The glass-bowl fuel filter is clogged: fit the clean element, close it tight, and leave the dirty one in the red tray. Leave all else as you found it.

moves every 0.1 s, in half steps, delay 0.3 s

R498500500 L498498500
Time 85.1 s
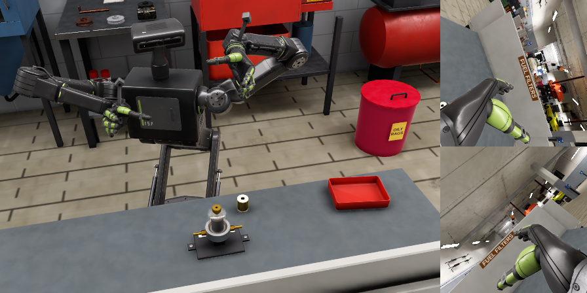C537 R432660499578483439438464431096t515488623i521606624m504606625r487607622l472604602e343653549 L503625500443487419425467558096t515512623i521394624m504394625r487393622l472396602e562656596

hold
Li501500500r500511501l500502501
Li502500500m501500500r500542494l502524507
Lm502500500r502564467l506554496
Li502500500r503552448l507562468
Lr502525456l504538454
Ll502512462
Lr500500495l500500484
Lr500499495l501500494
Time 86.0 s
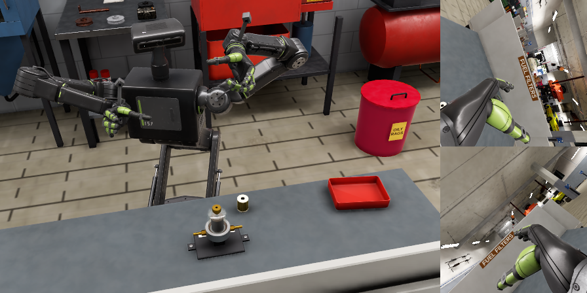C537 R432661499578483439438464431096t515488623i521606624m504606625r487607622l472604602e343653549 L503625500443487419425467558096t515512623i523395624m506394625r489457592l477449598e562656596

Ll500500498
Ri501500500r500489501l500498501
Ri502500500m501500500r500458494l502476507
Rm502500500r502436467l506446496
Rm502500500r503448447l507438468
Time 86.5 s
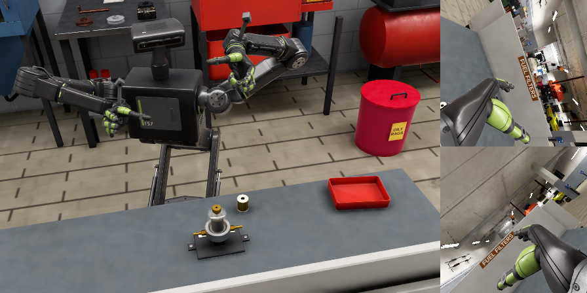C537 R432661499578483439438464431096t515488623i521606624m504606625r487607622l472604602e343653549 L503625500443487419425467558096t515512623i524395624m506394625r490460567l479461560e562656595

Ri501500500r502476456l504462454
Rl502488462
Rl500500483
Rr500501495l501500494
R496494500r500500498 L496494500
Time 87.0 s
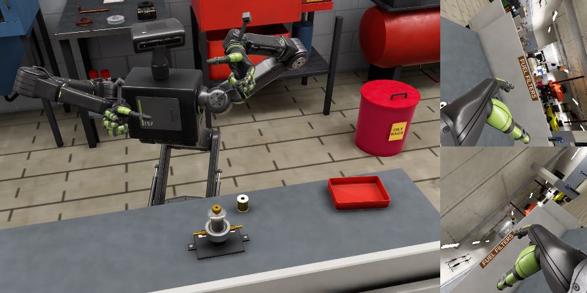C537 R432661499578483439438464431096t515488623i523606624m506606625r490539575l478538577e343653549 L503625500443487419425467558096t515512623i524395624m506394625r490460566l478461560e562656595

R496482500r500500498e500484500 L496482500e500482500
R498466500r500500498e500466498 L496466500e500466500
R498452500r500500498e500456500 L498452498e500456500
R498446498e498452506 L498446498e496452500
R496450498e498454504 L496450500e498454500
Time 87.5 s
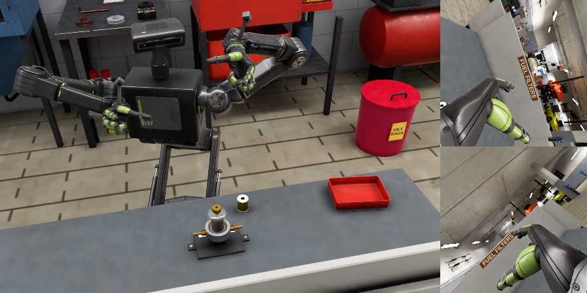C537 R432659500578483439438464430096t515488623i524605624m506606625r490540568l479539559e343652549 L503624500443487419425467558096t515512623i524395624m506394625r490460566l478461560e562655596

R496454500e500456502 L496454502e500456500
R498458500e500458500 L498458500e500458500
R498458500e500460500 L498458500e500460500
R498460500e500462498 L498460500e500460500
R496468500e502464494 L496466500e504464498
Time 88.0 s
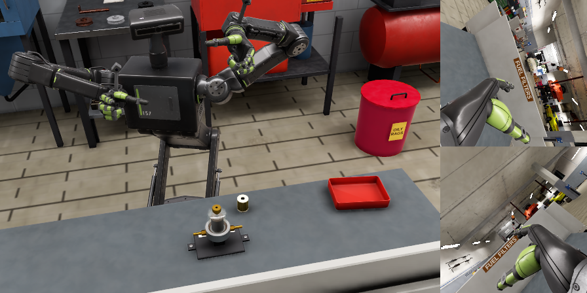C537 R432646499578483439438464430096t515488623i524605624m506606625r490540566l479539559e343639550 L503611499443487419425467558096t515512623i524395624m506394625r490460566l478461560e562642596

R498482502e504476492 L496482500e504478498
R498496500e502492496
hold
hold
hold
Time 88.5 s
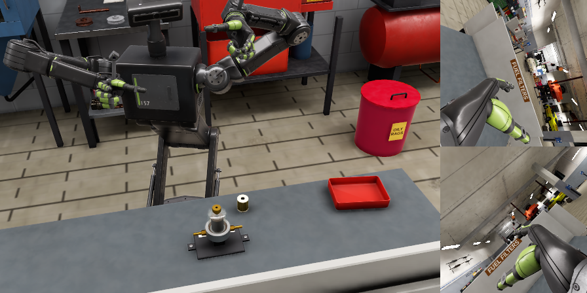C537 R432637499578483439438464431096t515488623i524605624m506606625r490540566l479539559e343630549 L503602499443487419425467558096t515512623i524395624m506394625r490460566l478461560e562633595

hold
B503503504
B512509513
B522518525
B531526536
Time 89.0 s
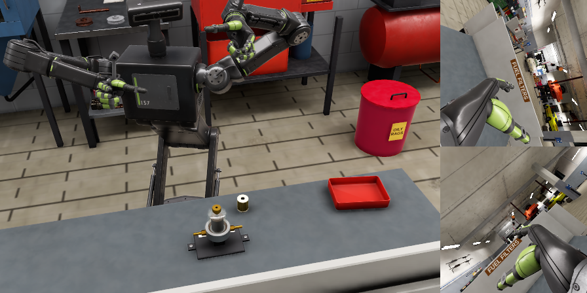C537 R432637499578483439438464430096t515488623i524605624m506606625r490540566l479539559e343630549 L503602499443487419425467558096t515512623i524395624m506394625r490460566l478461560e562633596

B539533544
B545538550
B547541554
B547541556
B546540554
